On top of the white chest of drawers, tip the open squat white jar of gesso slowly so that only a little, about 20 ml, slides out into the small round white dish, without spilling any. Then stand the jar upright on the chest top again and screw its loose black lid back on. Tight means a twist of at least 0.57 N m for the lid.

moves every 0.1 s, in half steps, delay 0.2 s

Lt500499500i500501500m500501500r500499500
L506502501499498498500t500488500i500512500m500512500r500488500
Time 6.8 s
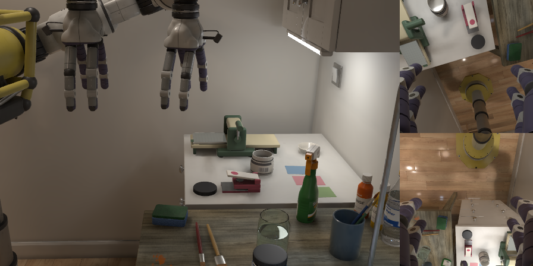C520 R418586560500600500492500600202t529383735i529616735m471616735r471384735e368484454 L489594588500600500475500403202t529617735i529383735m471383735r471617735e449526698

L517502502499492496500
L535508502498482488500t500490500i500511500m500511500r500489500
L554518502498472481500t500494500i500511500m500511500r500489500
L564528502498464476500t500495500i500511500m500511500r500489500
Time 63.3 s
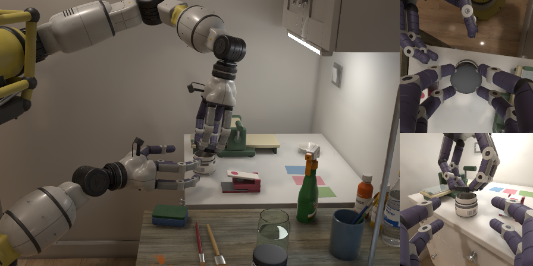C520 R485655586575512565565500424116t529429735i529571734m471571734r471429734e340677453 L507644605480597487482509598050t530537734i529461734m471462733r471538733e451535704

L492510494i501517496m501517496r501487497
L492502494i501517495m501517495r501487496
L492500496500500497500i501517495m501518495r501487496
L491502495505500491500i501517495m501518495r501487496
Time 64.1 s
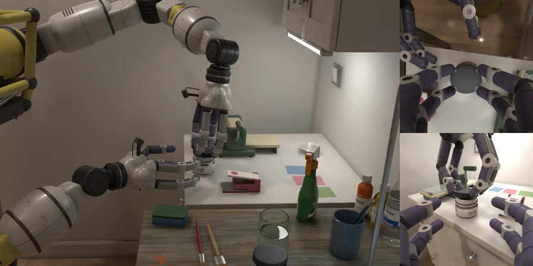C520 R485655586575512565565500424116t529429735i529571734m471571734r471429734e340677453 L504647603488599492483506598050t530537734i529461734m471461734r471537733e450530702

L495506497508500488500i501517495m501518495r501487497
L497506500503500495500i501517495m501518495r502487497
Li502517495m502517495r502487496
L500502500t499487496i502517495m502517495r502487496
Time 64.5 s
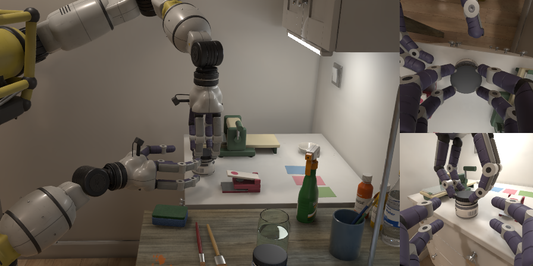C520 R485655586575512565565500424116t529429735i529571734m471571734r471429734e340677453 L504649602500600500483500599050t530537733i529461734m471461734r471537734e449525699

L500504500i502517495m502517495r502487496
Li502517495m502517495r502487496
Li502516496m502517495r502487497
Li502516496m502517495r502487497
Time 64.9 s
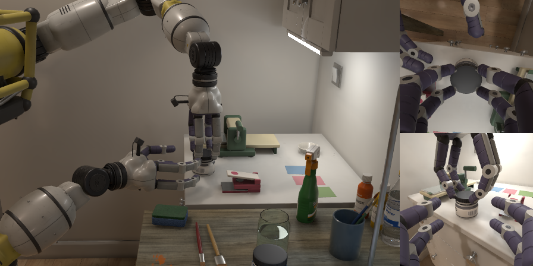C520 R485655586575512565565500424116t529429735i529571734m471571734r471429734e340677453 L504649602500600499483500599050t530537734i529461733m471462734r471538733e449525699

Li502516496m502517495r502486497
Li502516495m502517495r502486496
Li502516495m502517495r502486496
Li502516496m502517495r502486496
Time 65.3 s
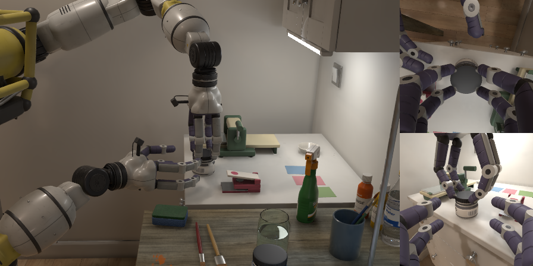C520 R485655586575512565565500424116t529429735i529571734m471571734r471429734e340677453 L504649602500600499483501599050t530537734i529461734m471462734r471538734e449525699

Lt499483495i502522494m502522494r502481495
L500510500t499475491i502533489m502533488r502470490
L500516500t499474490i502534488m502535487r502468489
L501520502i502534488m502535487r502468489
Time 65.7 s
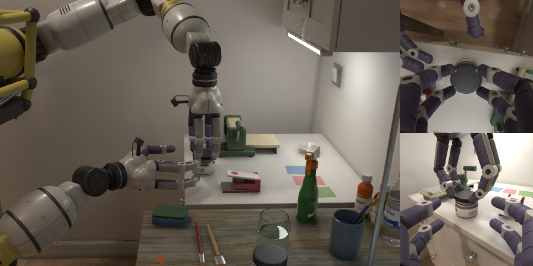C520 R485655586575512565565500424116t529429735i529571734m471571734r471429734e340677453 L504649602500600499483501599050t530537734i529462733m471462734r471537733e449525699

L501524502501504502500t499474491i502534488m502535488r502468489
L501524502501512502500t499475492i500535488r500467488
L501524502500526500500
L501524502500550500500
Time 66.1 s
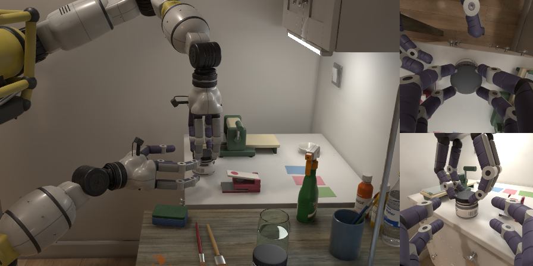C520 R485655586575512565565500424116t529429735i529571734m471571734r471429734e340677453 L504650602500600500485500599049t530537733i529462733m471463733r471537733e449526699

L500524503501570502500
L498524501501586502500
L498524501500592500500e508526506
L498524501500594500500
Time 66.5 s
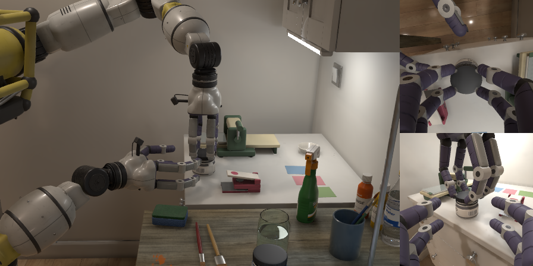C520 R485655586575512564565500424116t529429735i529571734m471571734r471429734e340677453 L504650602500600500526500597049t530536733i529462733m471463733r471537733e450530701

L498524501500594500500
L498524501500598500500
L498524501500598500500
L498524501502596499500e507524502
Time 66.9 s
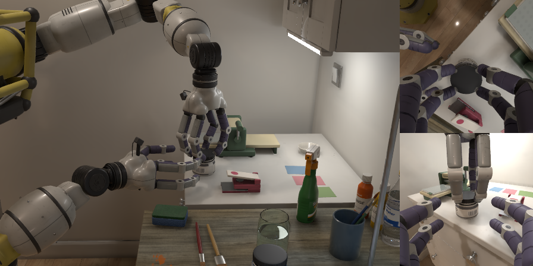C520 R485655586575512565565500424116t529429735i529571734m471571734r471429734e340677453 L504650602500600499582500558048t530536733i529462733m471463733r471537733e451534703

L498524501500594500500e505520503
L498524501500596500500
L500524503500594500500
L500524503500594500500
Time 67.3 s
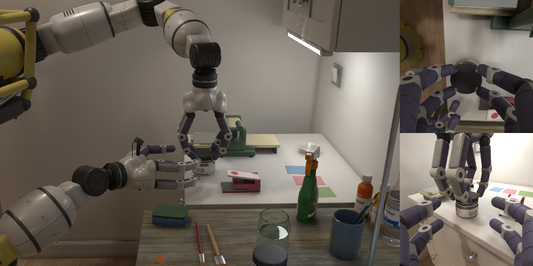C520 R485655586575512565565500424116t529429735i529571734m471571734r471429734e340677453 L504650602500600500599500489049t530536733i529462733m471463733r471537733e452538704

L498524504500596500500
L500524503500594500500e504522505
L500524503500596500500e504520502
L500524503500598500500e504522505
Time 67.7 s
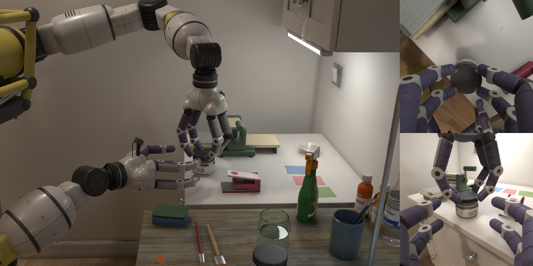C520 R485655586575512565565500424116t529429735i529571734m471571734r471429734e340677453 L504650602500600500569500428048t530537733i529462733m471463733r471537733e453542705

L500524503500594500500e504524507
L500524503500596500500e504526507
L500526503498594501500e502522509
L500524503498588501500
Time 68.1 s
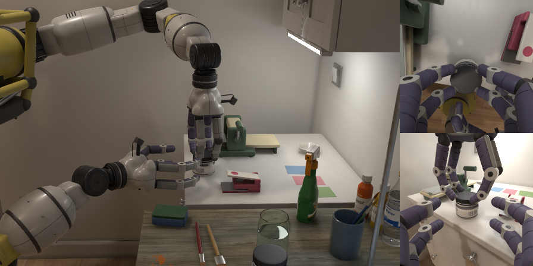C520 R485655586575512565565500424116t529429735i529571734m471571734r471429734e340677453 L504650602500600500505500400048t530536733i529462733m471463733r471537733e453545706

L500524503500576500500
L500526503500556500500
L500524503501532502500
L500524503500516503500
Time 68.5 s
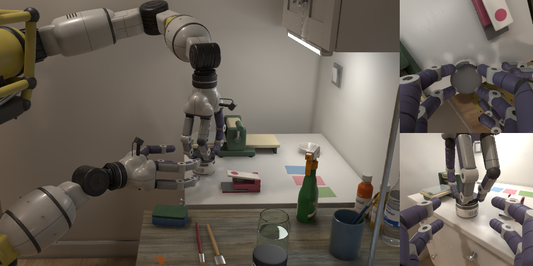C520 R485655586575512565565500424116t529429735i529571734m471571734r471429734e340677453 L504650602501600500447500415048t530536733i529462733m471463733r471537733e453547707

hold
hold
hold
hold
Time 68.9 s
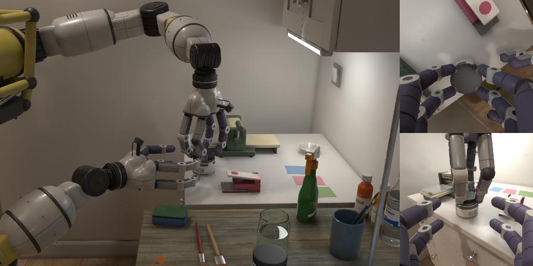C520 R485655586575512565565500424116t529429735i529571734m471571734r471429734e340677453 L504650602500600500439500421049t530537733i529462733m471463733r471537733e453548707

hold
hold
hold
hold
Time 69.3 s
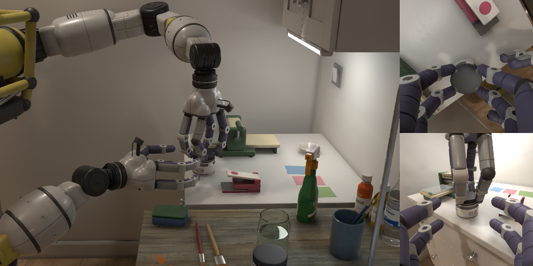C520 R485655586575512565565500424116t529429735i529571734m471571734r471429734e340677453 L504650602500600500439500421049t530537733i529462733m471463733r471537733e453548707

hold
L500524503500504500500
L500524503500526500500
L500524503501552502500
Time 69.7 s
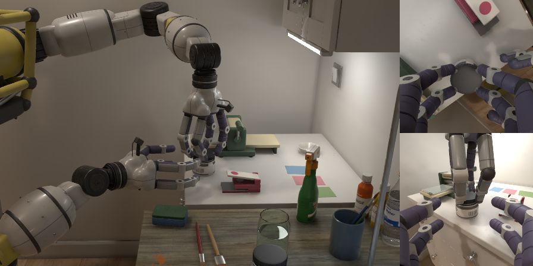C520 R485655586575512565565500424116t529429735i529571734m471571734r471429734e340677453 L504650602500600500438500421048t530537733i529462733m471463733r471537733e453548707

L500522503500572503500e503516500
L500522503500578503500e501514504
L500522503500574500500
L500522503500564500500
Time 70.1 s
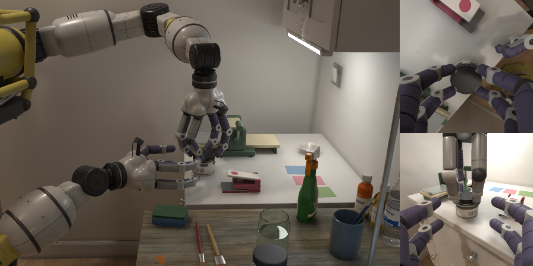C520 R485655586575512565565500424116t529429735i529571734m471571734r471429734e340677453 L504650602500600500412500452049t530537733i529462733m471463733r471537733e454549708

L497522503501540502500
hold
hold
L500522503
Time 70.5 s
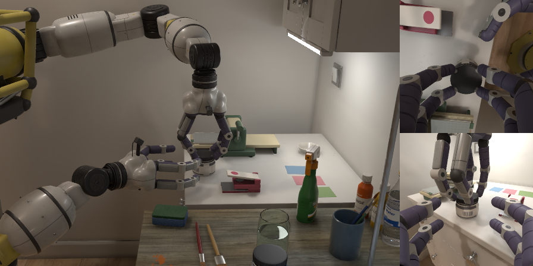C520 R485655586575512565565500424116t529429735i529571734m471571734r471429734e340677453 L504650602501600500401501487048t530536733i529462733m471463733r471537733e454550708

hold
Lt499478492i500531489m500532489r500470489
L498516501t500490497i500515496m500515496r500486496
L500506500501498502500t500501500i500499500m500500501r500500501
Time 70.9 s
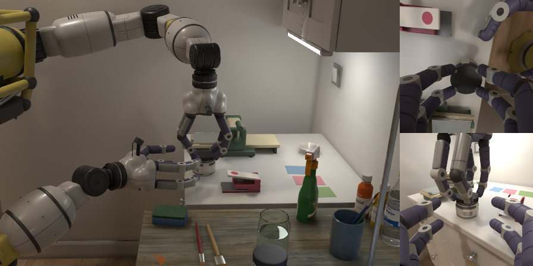C520 R485655586575512565565500424116t529429735i529571734m471571734r471429734e340677453 L504650602501600500401501487049t530537733i529462733m471463733r471537733e454550708

L500504500t500503500i500498500m500498500r500502500
L500504500t500504500i500496500m500496500r500504500
Lt500503500m500496500
Lt500503500i500497500m500497500r500503500
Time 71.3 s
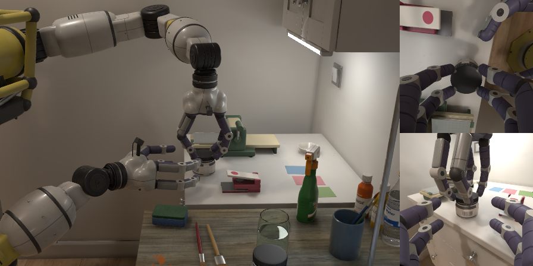C520 R485655586575512565565500424116t529429735i529571734m471571734r471429734e340677453 L504650602500600501401500486054t531539733i529460733m471460733r471539733e454550707

Lt500501500
hold
L500500500500480500500t499501500m500499500r500501500
L500500500500454500500t499502501i500499501m500498501r500502501
